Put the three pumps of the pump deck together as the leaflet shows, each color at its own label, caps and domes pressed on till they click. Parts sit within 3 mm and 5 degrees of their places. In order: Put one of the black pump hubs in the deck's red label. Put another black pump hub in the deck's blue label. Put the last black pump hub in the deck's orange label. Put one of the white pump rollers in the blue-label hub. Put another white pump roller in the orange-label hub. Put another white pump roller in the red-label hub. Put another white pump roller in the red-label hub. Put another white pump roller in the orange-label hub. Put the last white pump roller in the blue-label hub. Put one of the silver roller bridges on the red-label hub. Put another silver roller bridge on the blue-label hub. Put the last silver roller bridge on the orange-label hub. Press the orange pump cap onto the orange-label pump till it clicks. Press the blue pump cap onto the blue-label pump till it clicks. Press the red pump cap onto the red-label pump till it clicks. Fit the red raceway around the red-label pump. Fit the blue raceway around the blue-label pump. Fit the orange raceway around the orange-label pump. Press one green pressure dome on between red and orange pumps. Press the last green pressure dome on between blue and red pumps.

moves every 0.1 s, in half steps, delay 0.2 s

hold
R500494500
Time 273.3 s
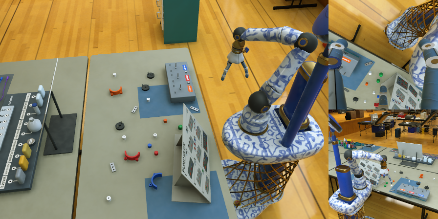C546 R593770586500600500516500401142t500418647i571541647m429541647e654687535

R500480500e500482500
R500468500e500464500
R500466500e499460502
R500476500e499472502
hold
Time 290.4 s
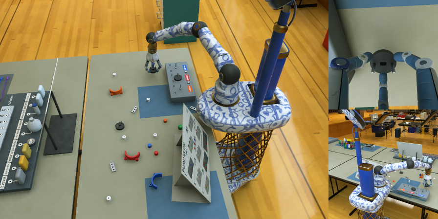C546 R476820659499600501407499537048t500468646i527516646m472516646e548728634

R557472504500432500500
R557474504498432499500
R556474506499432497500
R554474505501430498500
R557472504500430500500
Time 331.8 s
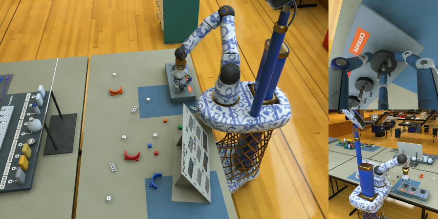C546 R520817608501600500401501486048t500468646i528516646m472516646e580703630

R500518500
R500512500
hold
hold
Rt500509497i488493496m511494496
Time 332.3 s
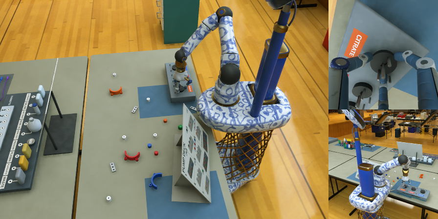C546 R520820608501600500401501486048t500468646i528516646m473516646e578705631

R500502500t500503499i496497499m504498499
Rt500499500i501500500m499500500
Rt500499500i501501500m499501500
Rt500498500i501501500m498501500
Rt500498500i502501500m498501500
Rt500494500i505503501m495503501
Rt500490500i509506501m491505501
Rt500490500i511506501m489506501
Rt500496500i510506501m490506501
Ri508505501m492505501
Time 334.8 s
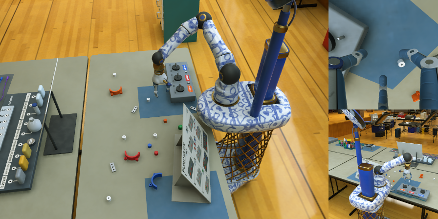C546 R482817596502600499401502486071t500456646i537522647m462521647e542715626

R462540504
R484524502
hold
R500500500501500503500
hold
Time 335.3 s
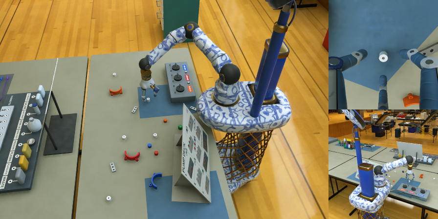C546 R468826597502600500401502486071t500456646i537522647m462521647e534724624

hold
R499506502t500502501i497498500m503499500
R499512502t500508501i493495500m508496500
R499516502t500512500i489494500m511494500
R500516500t500513500i489494500m511494500
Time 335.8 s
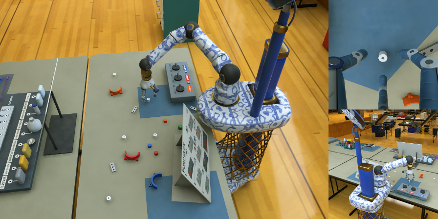C546 R468827597501600500401500486068t500458647i536521647m464521647e534724624

R500514500t500513500i489494500m511493500
R500512500t500513500i489493500m511493500
R499510502t500513499i489493499m512493499
R499510502t500503499i497498499m504498499
R502508501t500506498i493496497m508496497
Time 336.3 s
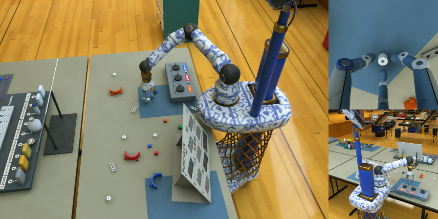C546 R468830597500600500401500486033t500477647i521512647m478512647e533726624

R502508501t500504500i496498500m504498500
R500506500t500502499i497498499m504498499
R500506500t500504497i493496496m507496496
Rt500508496i488494493m511494493
R500504500i489495494
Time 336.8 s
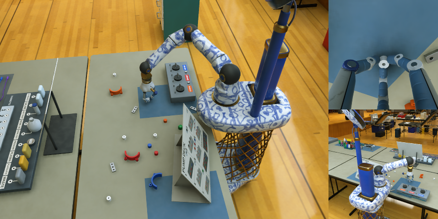C546 R468832597500600500401500486017t500484646i515508646m486508647e532727624

Rm510495495
Rt500507497i490495495
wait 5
R502498501
R506478506500498500500
R513456516500494500500
R536444547500486500500
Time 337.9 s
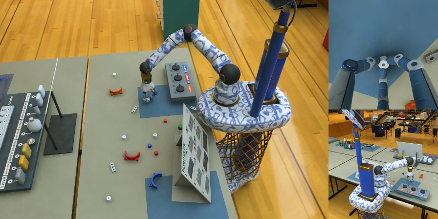C546 R468832597501600500401500486015t500485645i514508645m487507645e532727624

R563450579500480500500
R577456601500478500500
R583460607498474499500
R583462607499472497500
R583464607501472498500
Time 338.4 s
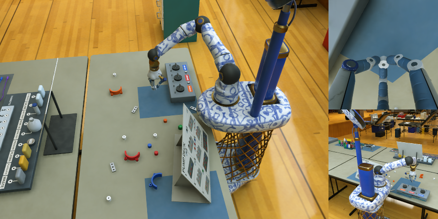C546 R481819615500600500404500471015t500485645i514508645m487507645e549719631

R583464607501474498500
R583464607501474498500
R580464605501476498500
R577468598501480498500
R561478576501484498500
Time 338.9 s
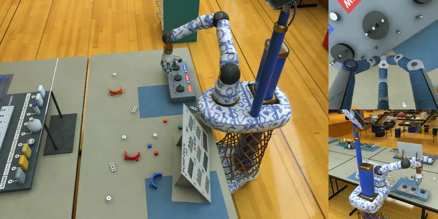C546 R503810643500600500414500448015t500485645i514508645m487507645e576715636

R539490550501490498500
R517498525
R506500509
hold
hold
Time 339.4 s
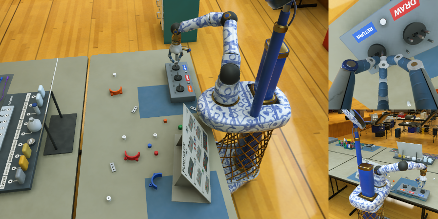C546 R514806658501600500420501440015t500485645i514508645m487507645e588715637

R502504501
R504512501501500498500
R504518501
R500524500
R500528500
R500530500
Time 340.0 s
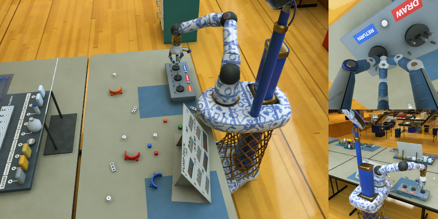C546 R515808658502600501420502440015t500485645i514508645m487507645e587717637

R498530499
R498528499
R498516499
hold
hold
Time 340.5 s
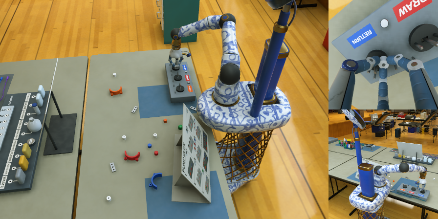C546 R515816658502600500420502440015t500485645i514508645m487507645e586720639

Rt500505498i492496497m508497497
Rt500502499i497499499m503499499
Rt500499500i501500500m499500500
Rt500499500i501501500m499501500
Rt500498500i501501500m498501500
R500500500t500498500i502501500m498501500
Rt500494500i505503500m495503500
Rt500492501i506504501m493504501
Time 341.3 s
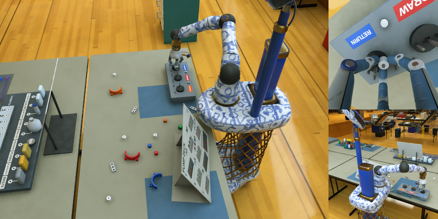C546 R515816658502600501420502440020t500482646i516509646m485508646e586720639

Rt500498501i502501501m498502501
R500498500t500495501i505503501m495503501
R500496500t500492500i507504500m493505500
R498482496i507504500
R496462488t500495500m495503500
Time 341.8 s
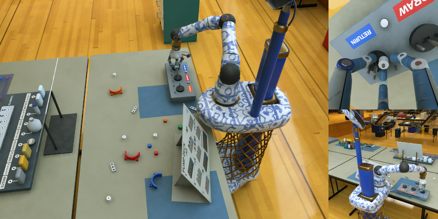C546 R515816658502600501420502440035t500474647i522512647m478512647e586720639

R482460457e499476490
R466472420i501501500
R453490393
R450506383
R449512378
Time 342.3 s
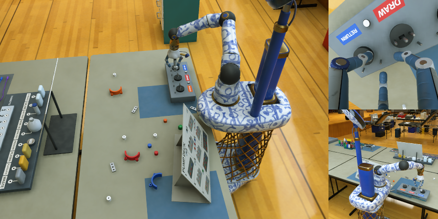C546 R509809643502600501420502440049t500468647i528516647m472516647e583714636

R449514378
R450512376
R454514377
R458514374496500502500
R461514374
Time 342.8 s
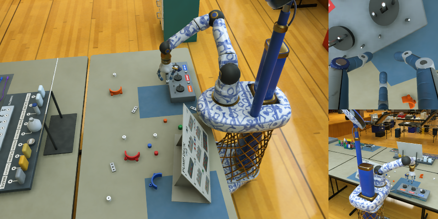C546 R497812614502600501420502440049t500468647i528516647m472516647e568711633

R463512373e416508471
R466512373e415510466
R471512369e411510456
R476512369e412510447
R480512370e415510440
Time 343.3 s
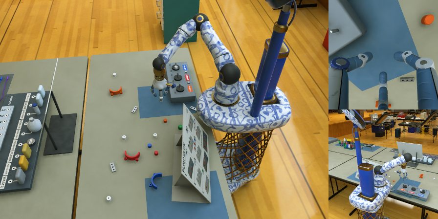C546 R488815581501600500420501440049t500468647i528516647m472516647e546712626

R482514371e417516434
R483514369e420520429
R486512369
R486510371
R486512379
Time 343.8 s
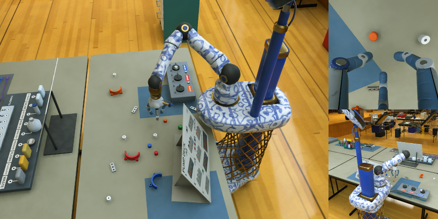C546 R483819547501600501420501440049t500468647i528516647m472516647e523715608

R490520405
R494530443
R498524475
hold
R500502500
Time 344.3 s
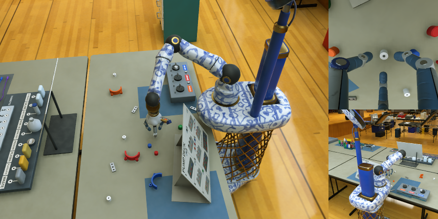C546 R481825522501600501420501440049t500468647i528516647m472516647e508722588

R501500503499500502500
hold
Rt500501500i499499500m501499500
R499510502t500507500i494497500m506497500
R501526503t500512500i490494500m510494500
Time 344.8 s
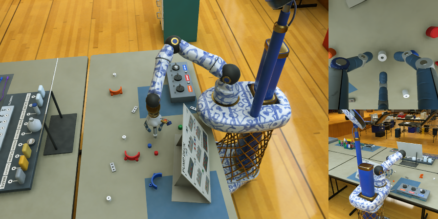C546 R481825522500600500420500440049t500468647i528516647m472516647e508722588

R501532503t500512500i490494500m511494500
R501528503t500512500i489494500m511494500
R499520502t500503499i496498499m504498499
R500512500t500501500i499499500m501499500
R500506500t500502499i498499499m502499499
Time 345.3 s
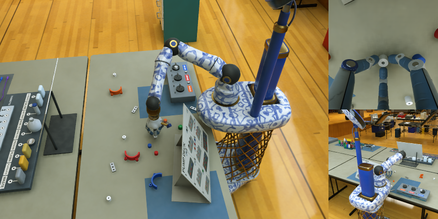C546 R481832523500600500420500440019t500483647i515509647m485509647e506726588

Rt500506498i493496497m507496497
Rt500509497i489493495m511493495
Rt500510496i487493494m513492494
Ri488493494m512493494
hold
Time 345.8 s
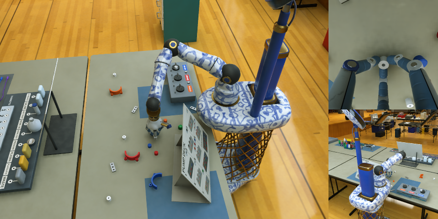C546 R481833523500600500420500440015t500485646i514508646m487508646e506727588

R500500500
hold
R502484504500496500500
R505462510500492500500
R519450541500484500500
R533450577500476500500
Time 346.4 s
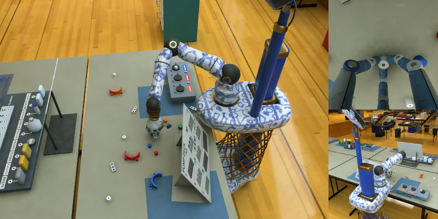C546 R481832523500600500421500439015t500485646i514508646m487508646e506726588

R546454604500470500500
R551462615501464498500
R554468619501460498500
R553468620501458498500
R553468620501456498500
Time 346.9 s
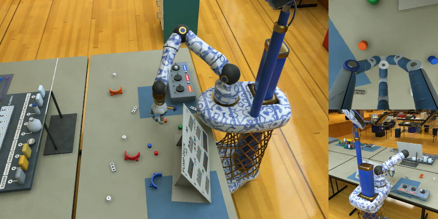C546 R491819546500600500439499421015t500485646i514508646m487508646e526713611

R555468620501456498500e621484574
R554468622501456498500
R554468622501456498500
R554468619501458498500
R554468619504460498500
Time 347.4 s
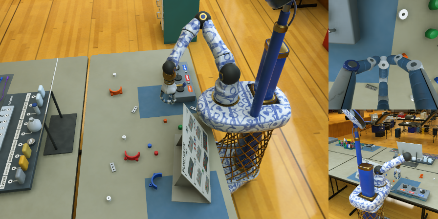C546 R503811574500600499470499405015t500485646i514508646m487508646e552708627

R552470618503464499500e623508516
R551472615501468498500e618514510
R540490588501476498500e580518505
R523516553501484498500
R510522525
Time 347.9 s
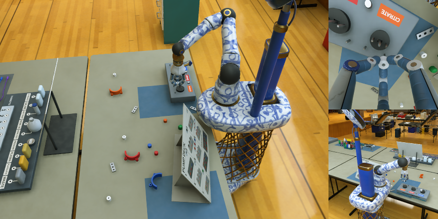C546 R517803605500600499505499400015t500485646i514508646m487508646e587709634

R503512509503498499500
hold
hold
R498504499
R498510499
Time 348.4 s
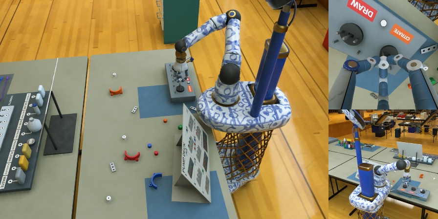C546 R520806612501600500512500401015t500485646i514508646m487508646e591712635

R498518499
R498522499
R498526499
R500530500
R502530501
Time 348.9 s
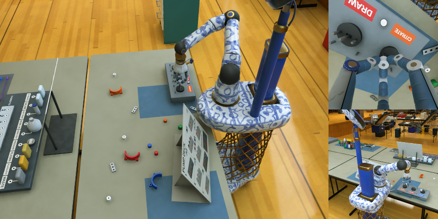C546 R519809612501600500512500401015t500485646i514508646m487508646e590713635

R503528499
R501516498
R500506500
hold
hold
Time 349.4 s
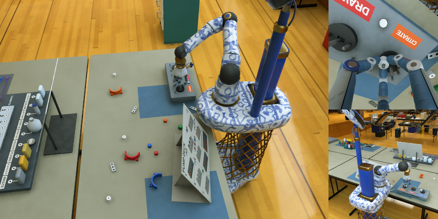C546 R519816612501600500512500401015t500485646i514508646m487508646e588716637

R500500500t500507497i491494496m509496496
R500498500t500502499i497498499m503499499
Rt500499500i501500500m499500500
Rt500499500i501501500m499500500
Rt500498500i501501500m498501500
Rt500498500i502501500
Rt500494500i505503500m495503500
Rt500491500i507504500m492504500
hold
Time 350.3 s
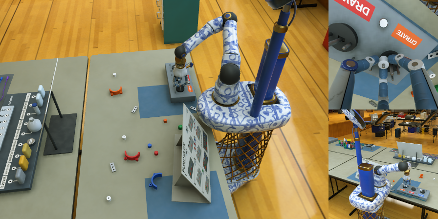C546 R519816612501600500512500401023t500481647i518510647m484510647e588716637

hold
R498476499m498501500
R494450491t500494500i505503500m494503500
R473432468m495503500
R448432444e451470487
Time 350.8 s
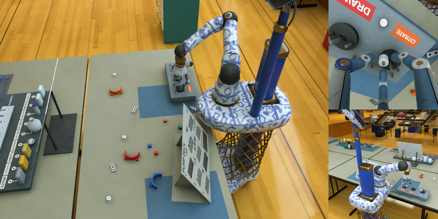C546 R519812612501600501512500401038t500473647i523513647m477513647e588715637

R426460420e409486493
R414496408
R407516401
R407522398
R410524400
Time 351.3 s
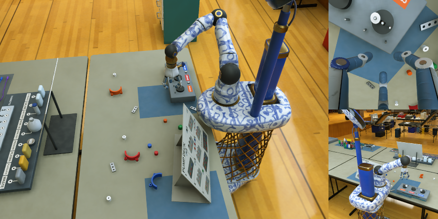C546 R503803594501600501512501401048t500468647i528516647m472516647e571709633

R412524401
R410524400498500503500e384538450
R410524400
R410524403
R410524400499500502500
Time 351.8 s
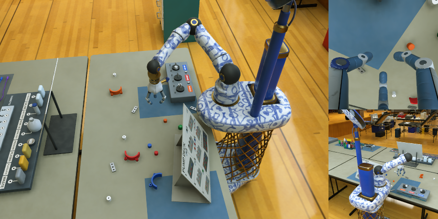C546 R480809568501600501512500401048t500468647i528516647m472516647e536716622

R408526399
R409526402
R410526403
R410524403498500503500e439538388
R411524406e449538381
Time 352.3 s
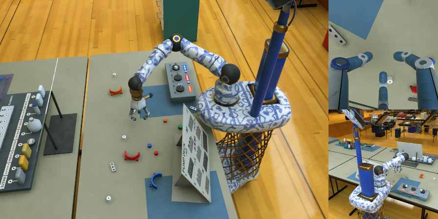C546 R456816541502600500512500401048t500468647i528516647m472516647e511727600

R418524413
R441532437
R467536466
R484524487
R494508498
